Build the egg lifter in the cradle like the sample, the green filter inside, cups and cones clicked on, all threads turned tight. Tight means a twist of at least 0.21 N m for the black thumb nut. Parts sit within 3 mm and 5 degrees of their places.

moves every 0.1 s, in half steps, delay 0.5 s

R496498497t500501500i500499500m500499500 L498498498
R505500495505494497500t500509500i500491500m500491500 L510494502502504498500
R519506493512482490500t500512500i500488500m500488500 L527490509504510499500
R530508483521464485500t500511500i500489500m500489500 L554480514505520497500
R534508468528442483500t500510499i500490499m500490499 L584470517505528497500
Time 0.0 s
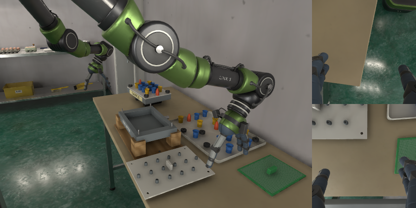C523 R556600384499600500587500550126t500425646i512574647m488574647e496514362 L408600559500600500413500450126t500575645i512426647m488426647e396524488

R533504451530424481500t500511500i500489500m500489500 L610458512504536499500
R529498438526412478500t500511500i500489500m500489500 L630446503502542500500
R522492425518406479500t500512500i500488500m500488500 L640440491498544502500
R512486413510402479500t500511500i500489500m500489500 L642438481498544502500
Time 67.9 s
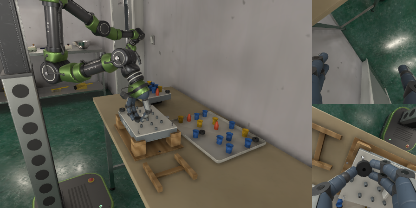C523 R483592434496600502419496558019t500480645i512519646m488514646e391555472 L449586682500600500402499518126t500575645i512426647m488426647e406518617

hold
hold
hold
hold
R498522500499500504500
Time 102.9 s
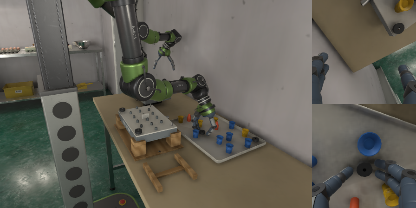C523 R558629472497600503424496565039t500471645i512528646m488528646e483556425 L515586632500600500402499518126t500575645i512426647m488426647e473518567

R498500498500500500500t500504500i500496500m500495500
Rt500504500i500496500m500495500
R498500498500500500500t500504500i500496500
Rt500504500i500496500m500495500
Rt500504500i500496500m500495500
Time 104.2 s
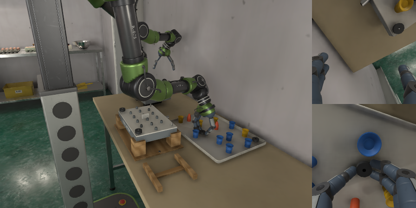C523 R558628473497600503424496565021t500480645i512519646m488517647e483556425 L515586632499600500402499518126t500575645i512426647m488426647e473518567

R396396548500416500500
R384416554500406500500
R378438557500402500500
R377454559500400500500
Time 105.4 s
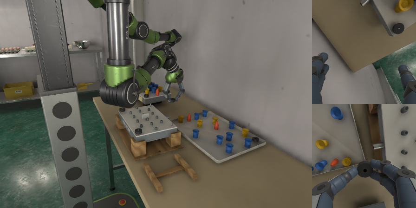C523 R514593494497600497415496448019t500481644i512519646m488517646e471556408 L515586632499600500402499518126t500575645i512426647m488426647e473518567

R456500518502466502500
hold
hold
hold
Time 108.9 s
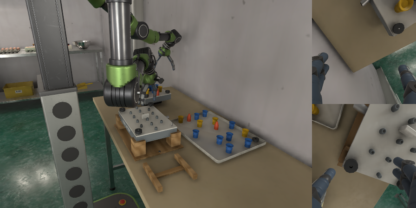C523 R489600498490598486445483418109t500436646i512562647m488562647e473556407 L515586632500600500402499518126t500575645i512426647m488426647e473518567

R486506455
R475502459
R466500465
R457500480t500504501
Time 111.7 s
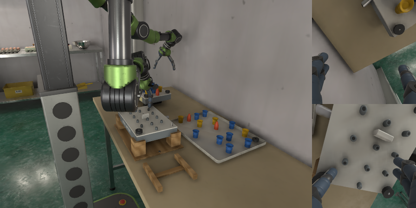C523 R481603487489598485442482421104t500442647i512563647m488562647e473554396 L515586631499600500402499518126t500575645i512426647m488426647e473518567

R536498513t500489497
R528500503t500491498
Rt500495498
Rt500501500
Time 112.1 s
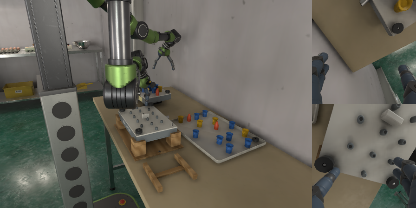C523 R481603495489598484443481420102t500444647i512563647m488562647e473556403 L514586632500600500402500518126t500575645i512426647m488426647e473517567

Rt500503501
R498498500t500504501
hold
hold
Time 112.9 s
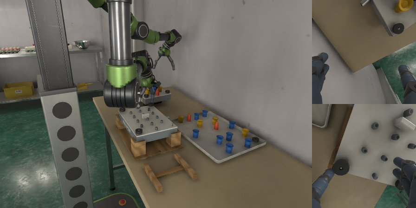C523 R486603497489598485443481420110t500435645i512563647m488562647e473556406 L515586632500600500402500518126t500575645i512426647m488426647e473518567

R498500453t500502501
R482500454t500503501
R468500466t500505502
R457500478t500506502
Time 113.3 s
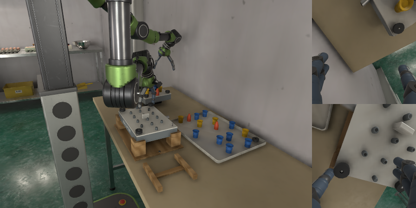C523 R488603494489598485443481420111t500434645i512563647m488562647e472556403 L515586632500600500402500518126t500575645i512426647m488426647e473518567

R451500499500498502500t500507502
R450500517t500506502
R459500537t500503501
R475500546
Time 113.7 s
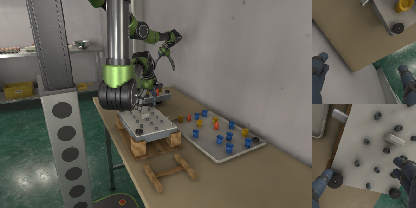C523 R488603487489598485443482420114t500431644i512563647m488562647e471554396 L515586632499600500402499518126t500575645i512426647m488426647e473518567

R497498548t500496499
R515498543t500493498
R531500530t500491497
R542500516t500489497
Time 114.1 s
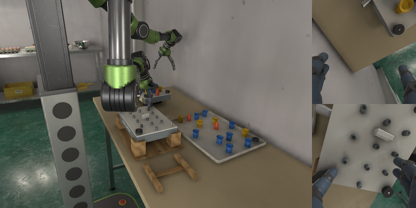C523 R480603489489598485442481420102t500443648i512563647m488562647e473554397 L515586631500600500402499518126t500575645i512426647m488426647e473518567

R547498496t500489497
R544498480t500492498
R531500465
R516500458t500501500
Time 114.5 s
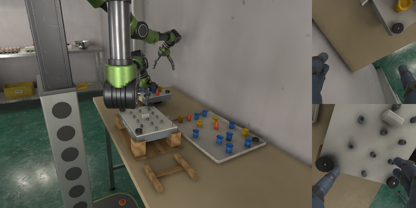C523 R482603496488598484444481419103t500442647i512563647m488562647e473556404 L514586632500600500402500518126t500575645i512426647m488426647e473517567

R496498457t500503501
R481500458t500505502
R467500470
R459500480t500507502
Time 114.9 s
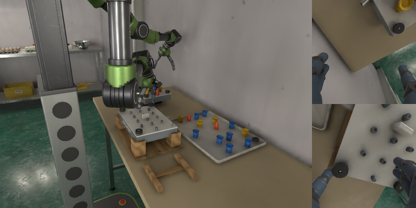C523 R489603493488598484444481420114t500431644i512563647m488562647e472556403 L515586632499600500402499518126t500575645i512426647m488426647e473518567

R451500499t500509502
R450498517t500508502
R457500537t500505501
R473500546
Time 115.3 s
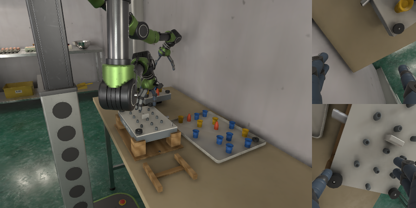C523 R487603487489598485443481420115t500431644i512563647m488562647e471554396 L515586632499600500402499518126t500575645i512426647m488426647e473518567

R489500547t500497500
R499498540t500494499
R504498525t500492499
Rt500493498
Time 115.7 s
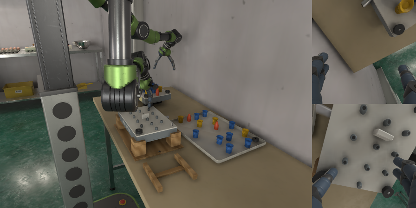C523 R481603488489598485442481421103t500442647i512563647m488562647e473554397 L515586631499600500402499518126t500575645i512426647m488426647e473518567

Rt500497499
hold
hold
Rt500499500
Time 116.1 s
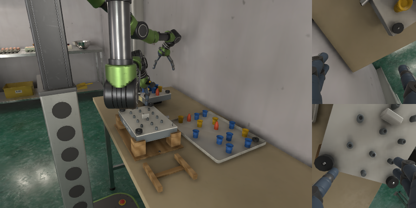C523 R480603495489598484443481420108t500438646i512563647m488562647e473556403 L515586632500600500402500518126t500575645i512426647m488426647e473517567

R502500500
R506500501
R510500502
R512500502
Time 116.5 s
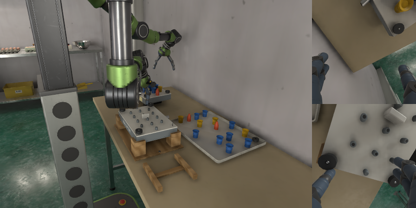C523 R480603495489598484444481420109t500436646i512563647m488562647e474556404 L515586632500600500402499518126t500575645i512426647m488426647e473518567

R514500502
R514500501t500501500
R514500499
R515500495
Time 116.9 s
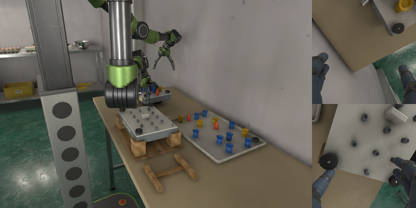C523 R481603495489598484444481420110t500436646i512563647m488562647e473556404 L515586632500600500402500518126t500575645i512426647m488426647e473518567

R515498495
R516498493
R514500490
R514500488t500501500
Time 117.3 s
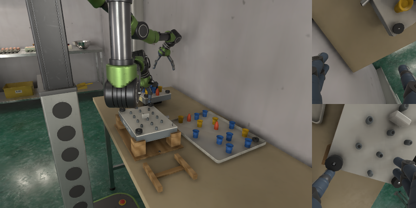C523 R483603496489598485444481420109t500436646i512563647m488562647e473556405 L515586632500600500402500518126t500575645i512426647m488426647e473518567

R515500486
R513500486
R511500484t500503501
R509500483
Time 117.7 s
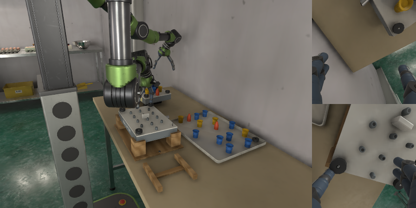C523 R485603496489598485444481419111t500435645i512563647m488562647e473556405 L515586632500600500402500518126t500575645i512426647m488426647e473518567

R508498481t500504501
R504498480t500505501
R502500480
R500500480t500506501
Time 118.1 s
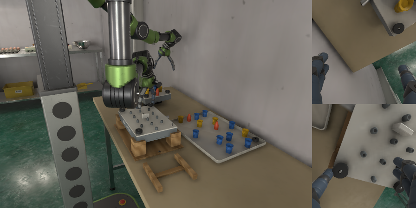C523 R487603495489598485444481419112t500434645i512563647m488562647e472556404 L515586632500600500402499518126t500575645i512426647m488426647e473518567

R498500479
R495500481
R491500480t500506502
R489498482
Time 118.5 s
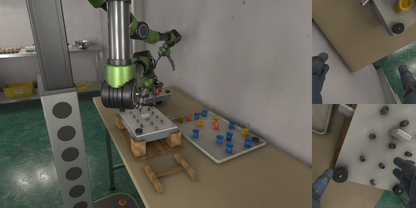C523 R489603493489598485444481420111t500434645i512563647m488562647e472555402 L515586632500600500402499518126t500575645i512426647m488426647e473518567

R487498483
R484500485
R482500487t500507502
R480500488
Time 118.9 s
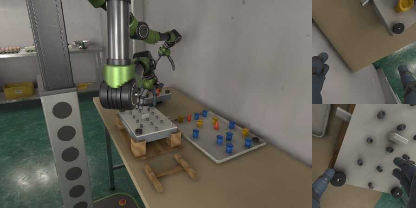C523 R489603490489598485443481420111t500435645i512563647m488562647e471555399 L515586632499600500402499518126t500575645i512426647m488426647e473518567

R479500492t500506501
R478498496t500503500
R478498498
R478498500t500499500
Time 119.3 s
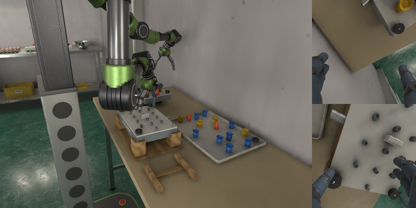C523 R488603488489598485442481420109t500436646i512563647m488562647e471555397 L515586632499600500402499518126t500575645i512426647m488426647e473518567

R481498505t500497500
R481500507t500495499
R482500509t500494499
R484500509t500493498
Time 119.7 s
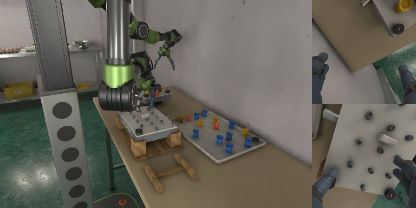C523 R485603486489598484442481421103t500442647i512563647m488562647e472554396 L515586631499600500402499518126t500575645i512426647m488426647e473518567

R486498512t500492498
R488498512t500491498
R489498514t500491498
R491498517t500490497
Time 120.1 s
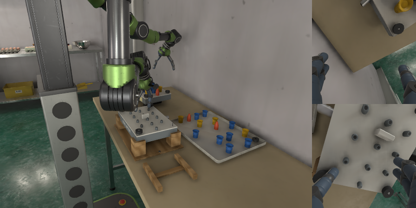C523 R482603487489598484443481420104t500442647i512563647m488562647e473554396 L515586632500600500402499518126t500575645i512426647m488426647e473518567

R492498519t500489497
R496498520t500489497
R498498520t500488497
R503498519t500487496
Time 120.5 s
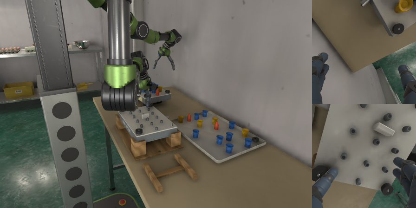C523 R480603488489598484443481420105t500441647i512563647m488562647e473555397 L515586631500600500402499518126t500575645i512426647m488426647e473517567

R505498519t500486496
R509498518t500485496
R511498518t500484495
R513498517
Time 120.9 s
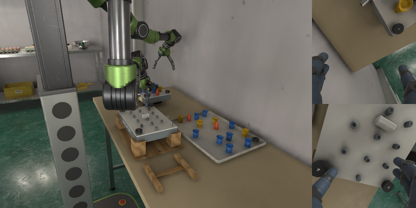C523 R479603490488598484443480420105t500440646i512563647m488562647e473555400 L515586632500600500402500518126t500575645i512426647m488426647e473517567

R499500494500500500500t500483495
Rt500482495
Rt500484495
Rt500495498
